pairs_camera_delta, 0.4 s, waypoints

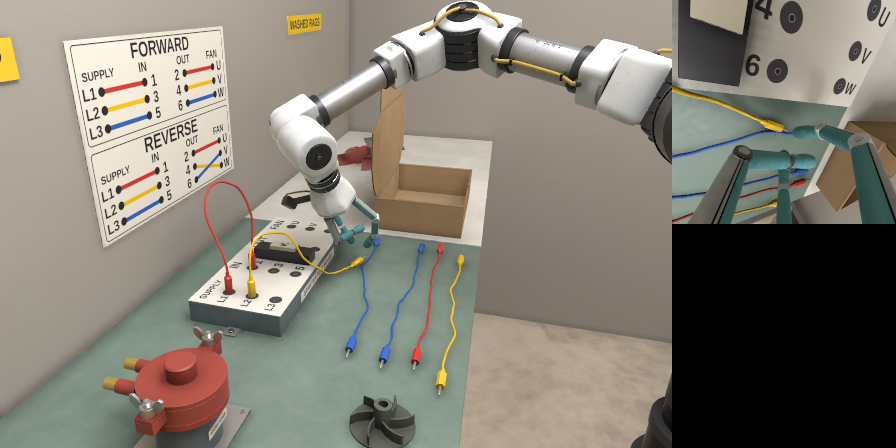R 41 44 1075, 30 59 75, 45 -78 43, 38, tips 0 36 180, 17 10 199, -18 10 199. Base. Camera 514, 0 -92 -40

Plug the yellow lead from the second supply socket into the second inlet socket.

position x=+2 y=+18 z=+10 rotation rx=+0.0 ry=+2.5 rz=+1.4 grip=-1 index index_x=+0 index_y=+0 index_z=+0 middle middle_x=+0 middle_y=+0 middle_z=+0
